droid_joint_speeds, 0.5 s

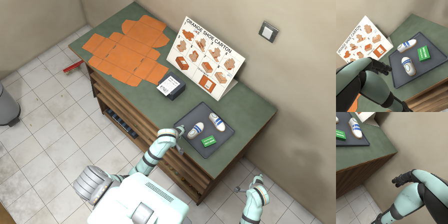R joints 12 20 0 120 52 -110 48, 442 -273 159, 0 0 -100, 100 0 0, 81, tips 13 -10 103, 18 89 104, 3 90 105. L joints 19 -6 -10 117 29 -121 52, 448 124 181, 0 0 -100, -100 0 0, 81, tips 13 10 103, 18 -89 104, 3 -90 105. Torso joints 340. Base. Camera -80 -91 1503, 41 22 -88, 53 -84 4

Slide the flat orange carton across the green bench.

[0.00, 0.00, 0.00, 0.00, 0.00, 0.00, 0.00, 0.00, 0.000, 0.000, 0.000, 0.000, 0.000, 0.000, 0.000, 0.000, 0.000, 0.00, 0.00, 0.00, 0.00, 0.00, 0.00, 0.00, 0.00, 0.000, 0.000, 0.000, 0.000, 0.000, 0.000, 0.000, 0.000, 0.000, 0.000, 0.006, 0.163, -0.319]
